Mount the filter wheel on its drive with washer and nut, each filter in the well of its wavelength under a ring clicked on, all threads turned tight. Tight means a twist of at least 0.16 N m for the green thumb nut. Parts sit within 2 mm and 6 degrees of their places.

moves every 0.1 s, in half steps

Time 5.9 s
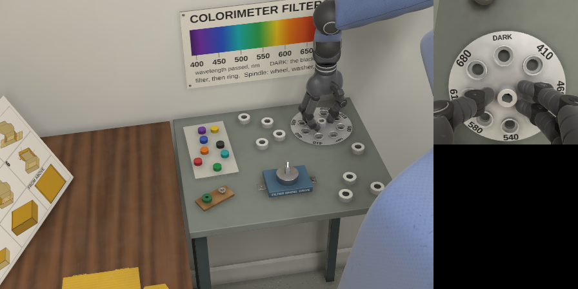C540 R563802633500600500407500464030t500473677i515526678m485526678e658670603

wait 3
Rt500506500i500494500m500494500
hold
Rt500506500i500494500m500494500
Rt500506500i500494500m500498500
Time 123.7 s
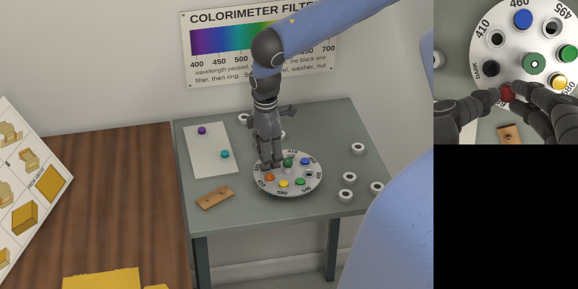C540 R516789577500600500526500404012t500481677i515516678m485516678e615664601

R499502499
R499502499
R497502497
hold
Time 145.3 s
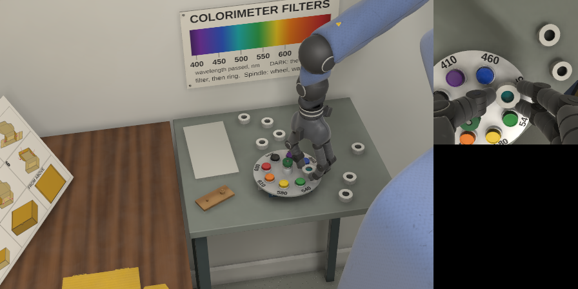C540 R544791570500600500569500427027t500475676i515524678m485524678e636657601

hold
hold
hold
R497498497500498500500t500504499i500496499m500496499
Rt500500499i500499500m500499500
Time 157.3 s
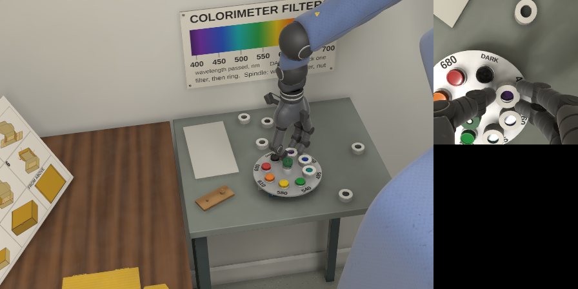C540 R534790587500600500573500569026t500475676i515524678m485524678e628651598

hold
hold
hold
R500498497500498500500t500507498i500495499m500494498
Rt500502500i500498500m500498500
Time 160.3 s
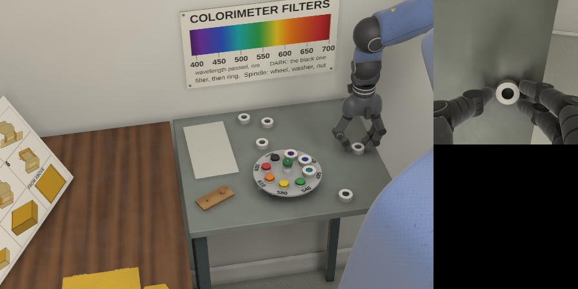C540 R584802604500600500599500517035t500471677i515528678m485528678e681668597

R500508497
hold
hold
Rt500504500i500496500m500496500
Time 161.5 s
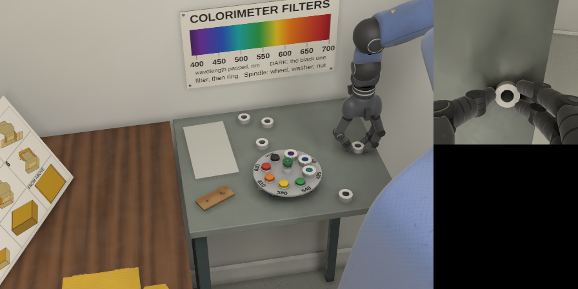C540 R584801604500600500599500516026t500475676i515524678m485523678e682670598

R479466478500508500500i500493498
R459466459500518500500
R433462437500526500500e439476511
R413456422500534500500e416470513
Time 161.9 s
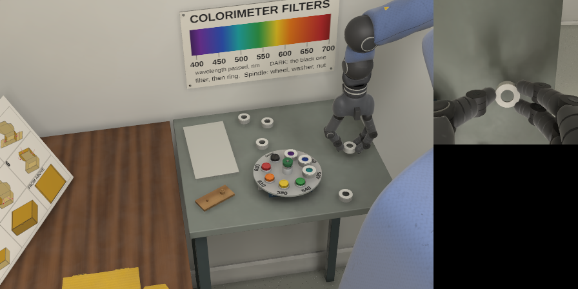C540 R574794594500600500600500502026t500475676i515524678m485523678e675666598

R404450412500538500500e405468513
R404452409500538500500e403472511
R405458408500538500500e398476508
R404466409499540501500e391480504
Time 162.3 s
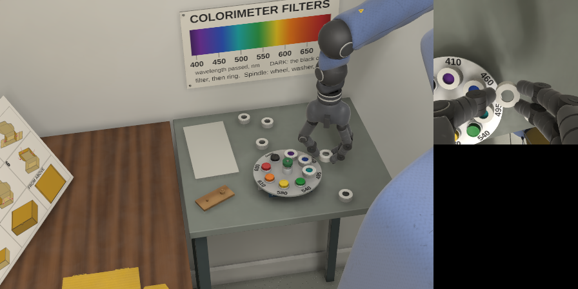C540 R554785576500600501597500474026t500475676i515524678m485523678e653658600

R405478411499540501500
R412490418499536501500
R440512442497524500500
R466528466499514501500
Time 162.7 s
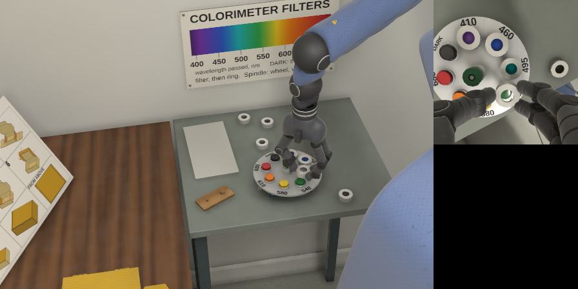C540 R538785561501600500589500453026t500475676i515524678m485523678e631657601

R488524487
hold
R500496497500500500500
R499496496
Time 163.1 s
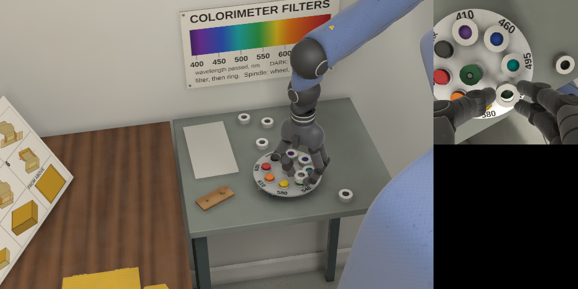C540 R537787561500600500588500452026t500475676i515524678m485523678e628660602

R497498497
R497502497
R500506497
R500508497e501504501
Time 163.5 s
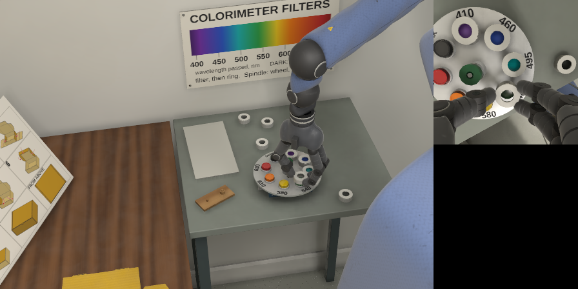C540 R537789561500600500588500452026t500475676i515524678m485523678e628660602

R500508497
R497508497
R499508496
R500504497
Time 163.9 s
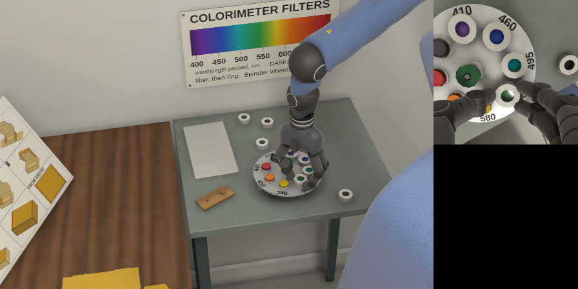C540 R537791560500600500588500452026t500475676i515524678m485523678e627661602

hold
hold
hold
Rt500505499i500496499m500497499
R499498499500498500500t500501500i500499500m500499500
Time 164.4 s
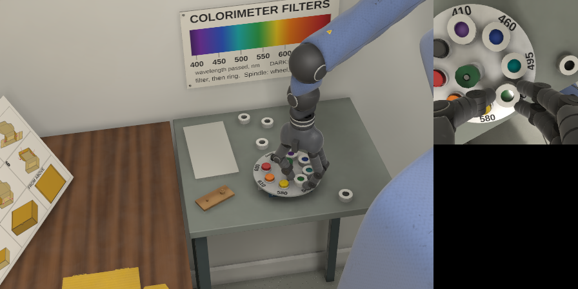C540 R537791561500600500588500452027t500475676i515524678m485523678e627661602

Rt500499500i500502500m500502500
R500496497500502500500t500498500i500503500m500503500
R499480496
R503466497500502500500
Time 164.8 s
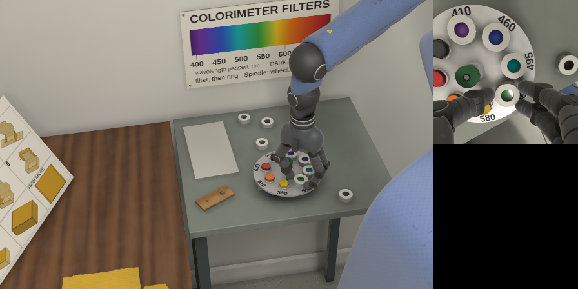C540 R537790561500600500588500452032t500472677i515527678m485526678e628661602

R524464494500510500500t500499500m500501500
R553476489500524500500t500499500m500501500
R582496488500538500500t500499500m500501500e582504503
R602516486500544500500m500501500e593516503
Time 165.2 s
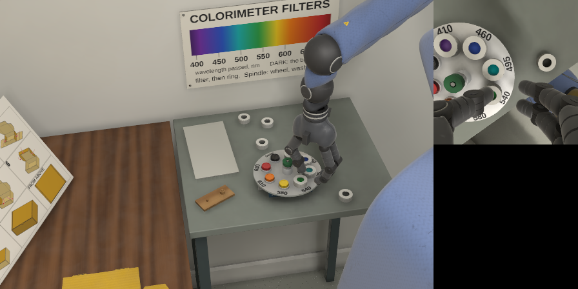C540 R547785559499600500579500439034t500471677i515527678m485527678e639658601

R599538486500542500500
R584552487499536499500
R557548490500526497500
R533534494501516499500
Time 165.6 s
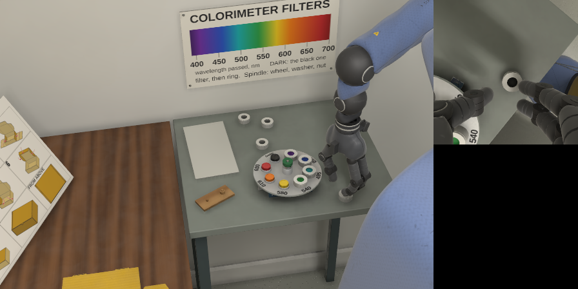C540 R565794557499600500561500421034t500471677i515527678m485528678e653666603

R514518495501508499500
hold
hold
hold
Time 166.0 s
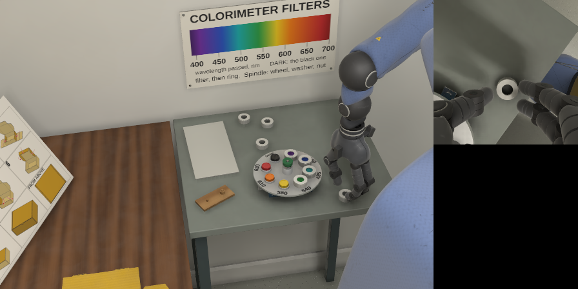C540 R567797557500600500558500418034t500471677i515527678m485528678e654668603

R500510497
R500522497
R499526499
R499522499e501516504
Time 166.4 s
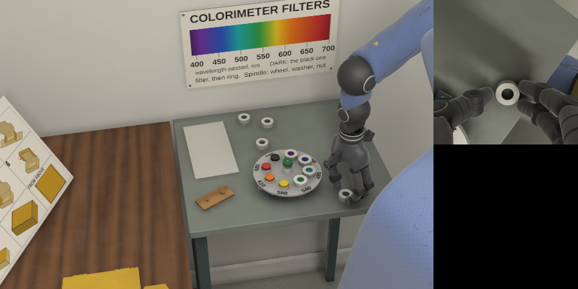C540 R567802557500600500558500418034t500471677i515527678m485528678e653671604

R500512497500500500500
hold
R499498496
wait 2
Rt500499500
Rt500505500i500495500m500495500
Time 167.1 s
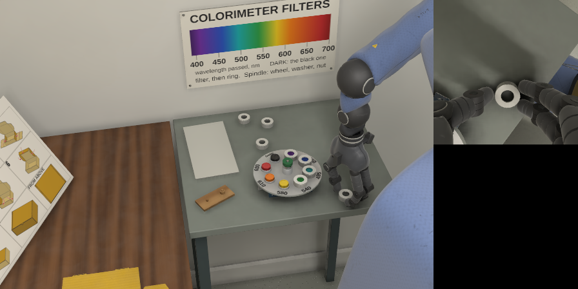C540 R567803557500600500558500418034t500471677i515527678m485528678e652672605

hold
Rt500505500i500495500
Rt500502500i500499500m500499500
Rt500506498i500497499m500497499
Rt500509497i500494498m500494498
R500492497t500510496i500493497m500493497
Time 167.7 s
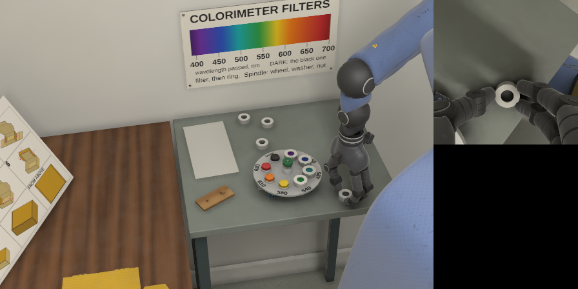C540 R567803557500600500558500418027t500474677i515524678m485524678e652672605

R500478497t500511497i500492498m500492498
R490464498500502500500t500510497i500492498
R472456499500506500500
R448446500500512500500
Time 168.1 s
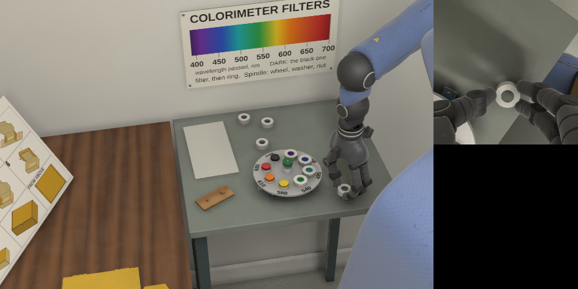C540 R565797557500600500556500417026t500475677i515524678m485524678e652668604

R425432502500516500500e448450488
R404432506500520500500
R388448504500524500500
R384472505500526500500
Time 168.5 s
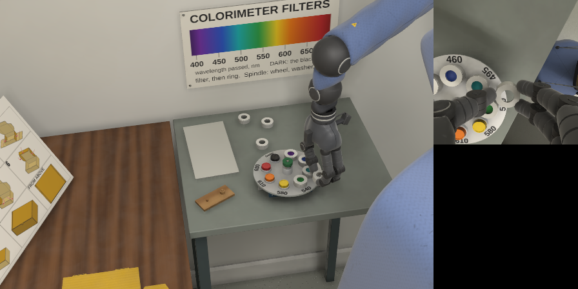C540 R546784558500600500544500410026t500475677i515524678m485524678e637659602

R387488505500526500500e405498496
R409504503500520500500e422504496
R445520500501512501500
R475524499501506501500
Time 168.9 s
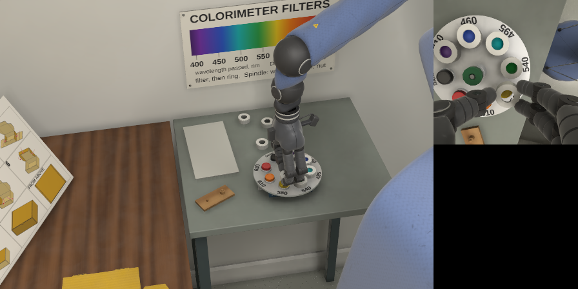C540 R527785559501600500530499405026t500475677i515524678m485524678e619659600

R493514498
hold
hold
hold
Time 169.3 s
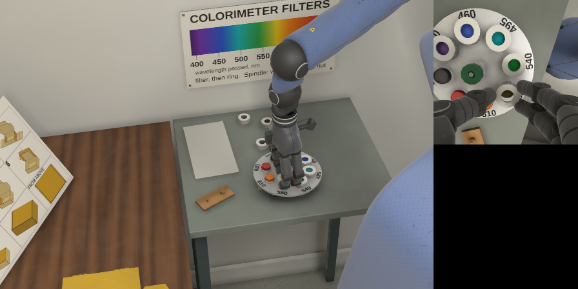C540 R526787560500600500530500404026t500475677i515524678m485524678e618661601

R499502499
R499506499
R500508497
R500508497
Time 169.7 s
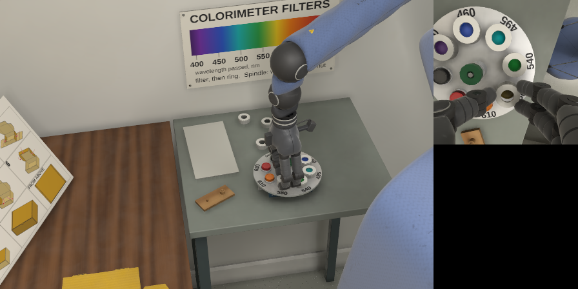C540 R526789560500600500530500405026t500475677i515524678m485524678e617662601

R500510497
R500508497
R499504496
hold
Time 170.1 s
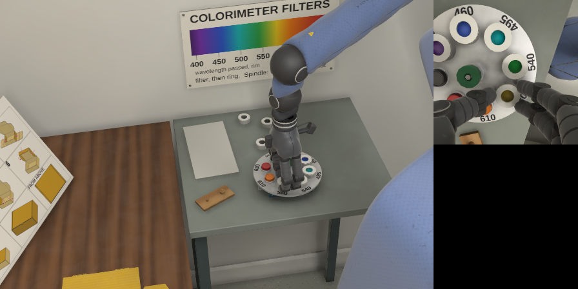C540 R527791560500600500530500405026t500475677i515524678m485524678e617663601

hold
hold
R499498499500498500500t500505499i500496499m500496499
Rt500499500i500499500m500499500
Rt500499500i500502500m500502500
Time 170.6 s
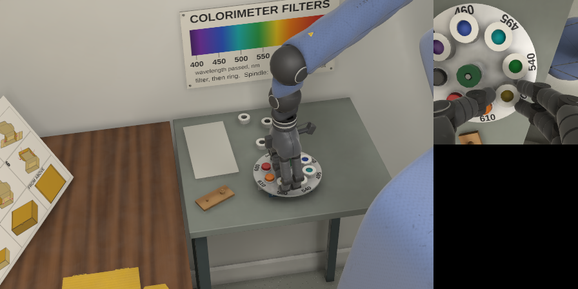C540 R526791560500600500530500405028t500474677i515525678m485524678e617663601

R500496497500502500500t500498500i500503500m500503500
R500480497t500498500i500503500m500503500
R500462500
R498448510500504500500t500498500
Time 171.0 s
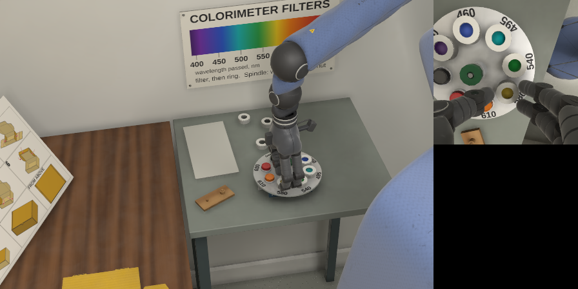C540 R526787560500600500530500405033t500472677i515528678m485527678e618661601

R498448530501510499500
R497460566500520500500e533482497
R494478599500528500500e535498503
R494496616500534500500e532514508
